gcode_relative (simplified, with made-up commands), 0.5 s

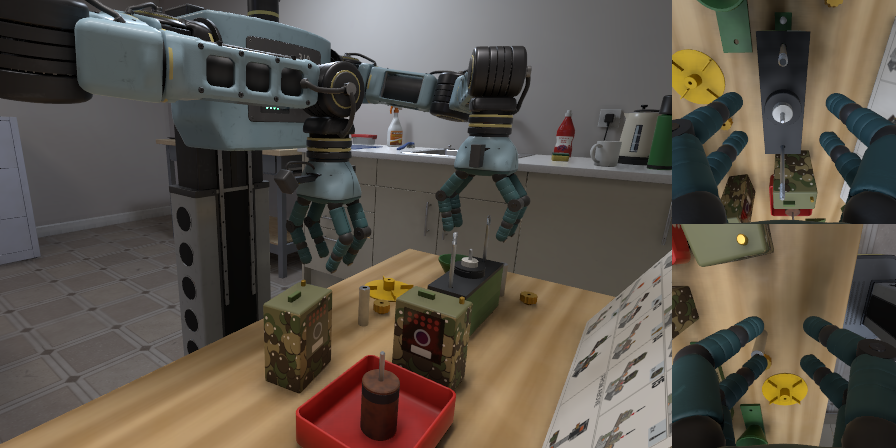R 356 -164 115, 0 0 -100, -100 1 0, 30, tips 19 -23 131, 19 23 131, -19 22 131, -19 -23 131. L 503 21 149, 0 0 -100, 100 0 0, 64, tips 18 40 131, 19 -40 131, -19 -40 131, -19 40 131. Base. Camera 693 -576 298, -60 76 -25, 78 62 2

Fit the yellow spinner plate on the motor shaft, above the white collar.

T1 G91 G1 X0.8 Y96.2 Z-0.2 A0.0 B0.0 C0.0 S30.1
T2 G91 G1 X9.7 Y82.9 Z18.6 A0.0 B0.0 C0.0 S65.2
